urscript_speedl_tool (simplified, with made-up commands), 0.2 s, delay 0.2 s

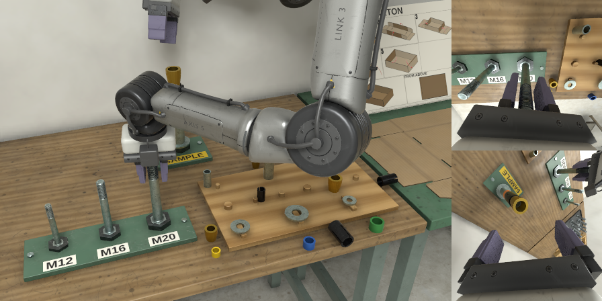R -149 371 1057, -9 91 -41, -11 -41 -90, 94. L -146 534 747, -2 99 14, 99 0 11, 31. Base. Camera 672, 0 55 84, 100 1 0

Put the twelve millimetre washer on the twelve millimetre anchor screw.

right: speedl(in_tool([0.000, 0.000, 0.000, 0.00, 0.00, 0.00]), a=5)
right: rq_move(0)
left: speedl(in_tool([0.007, 0.000, -0.049, 0.00, 0.00, 0.00]), a=5)
left: rq_move(171)
set_base([0.000, 0.000, 0.00])
